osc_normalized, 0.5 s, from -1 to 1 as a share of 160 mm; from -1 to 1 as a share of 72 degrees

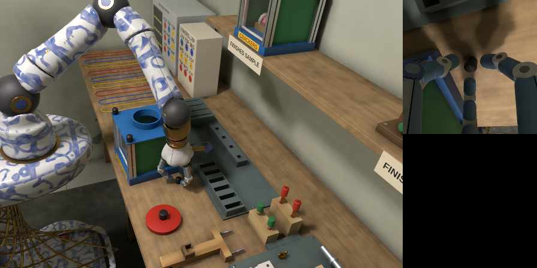R 453 -186 21, 9 10 -99, -70 -70 -14, 32, tips 0 -24 146, 21 12 146, -21 12 147. Base. Camera 168 -888 737, 36 72 -59, 91 -40 7

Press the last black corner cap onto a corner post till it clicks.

[0.002, 0.000, -0.045, 0.000, 0.000, 0.000, 0.64, 0.000, 0.032, 0.000, -0.026, -0.013, -0.004, 0.032, -0.019, 0.000, 0.000, 0.000, 0.000]
